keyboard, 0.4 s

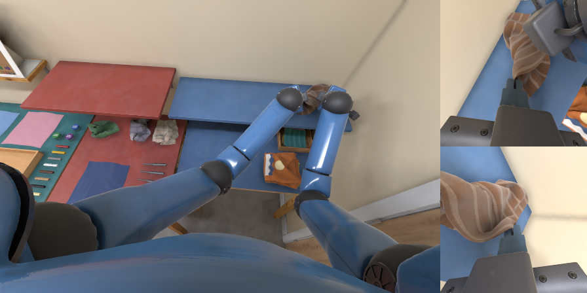R 437 549 564, 37 59 72, 34 -80 48, 2. L 308 546 551, 45 62 64, 25 60 -76, 2. Base. Camera 1755, 0 86 52, 100 0 0

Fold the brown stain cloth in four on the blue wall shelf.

R> a47 f1 s9 k1 q5 l1 x2 L> a51 f1 s3 i4 e2 j8 x2
